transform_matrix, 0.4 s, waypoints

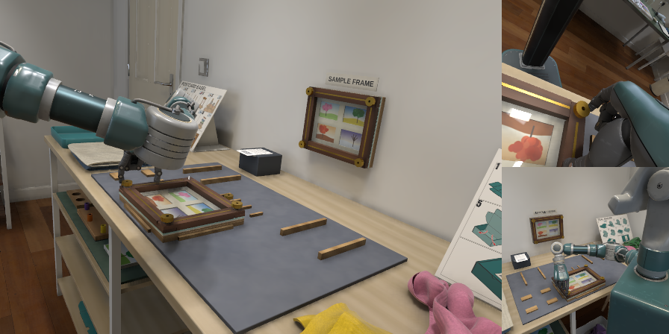R 467 -170 865, 0 1 -100, -76 64 0, 49, tips 15 3 124, 13 92 125, 6 44 74, -10 40 66, -21 39 60. Base. Camera -231 -837 1188, 86 43 -27, 46 -88 10
matrix: -0.644 -0.765 0.004 0.467 -0.765 0.644 0.009 -0.170 -0.009 0.003 -1.000 0.865; gripper: 0.049; thumb: 0.015 0.003 0.124; index: 0.013 0.092 0.125; middle: 0.006 0.044 0.074; ring: -0.010 0.040 0.066; little: -0.021 0.039 0.060
base: 0.000 0.000 0.000

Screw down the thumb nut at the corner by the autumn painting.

matrix: -0.646 -0.764 0.007 0.477 -0.763 0.646 0.007 -0.174 -0.009 -0.001 -1.000 0.866; gripper: 0.046; thumb: 0.015 0.002 0.124; index: 0.014 0.084 0.126; ring: -0.010 0.040 0.065
base: 0.000 0.000 -0.001
